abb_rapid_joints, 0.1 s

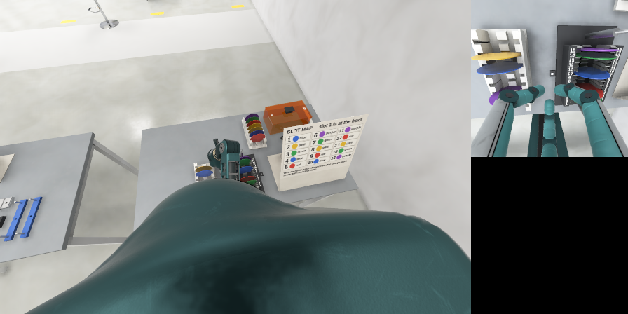R joints 15 4 106 32 -95 117, 420 -42 961, -4 -9 -100, -57 -81 9, 20, tips 0 -18 153, 16 9 152, -16 9 153. Torso joints 845. Base. Camera 91 -17 1720, 44 -13 -89, -28 -96 0
MoveAbsJ [14.6,4.2,105.6,32.0,-94.5,117.0], vmax, fine, tool0;
g_MoveTo 20.3;
Set_thumb [0.0,-18.2,152.8];
Set_index [16.2,9.4,152.5];
Set_middle [-15.9,9.2,152.7];
Set_torso [844.8];
Set_base [0.0,0.0,0.0];

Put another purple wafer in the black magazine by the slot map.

MoveAbsJ [7.5,-1.5,111.7,32.5,-90.1,123.2], vmax, fine, tool0;
g_MoveTo 20.5;
Set_thumb [0.0,-18.7,153.0];
Set_index [15.7,9.6,152.3];
Set_middle [-15.9,9.0,152.8];
